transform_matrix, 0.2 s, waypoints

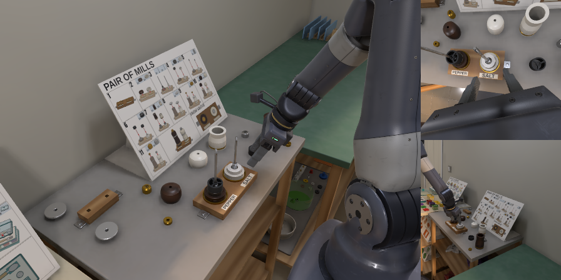R 386 -166 99, 42 18 -89, 36 -93 -1, 55. Base. Camera 95 489 648, 45 -68 -58, -83 -55 1
matrix: 0.832 0.363 0.420 0.386 0.317 -0.932 0.177 -0.166 0.456 -0.014 -0.890 0.099; gripper: 0.055
base: 0.000 0.000 0.000

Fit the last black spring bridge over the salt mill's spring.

matrix: 0.869 0.229 0.438 0.404 0.202 -0.973 0.110 -0.214 0.451 -0.007 -0.892 0.091
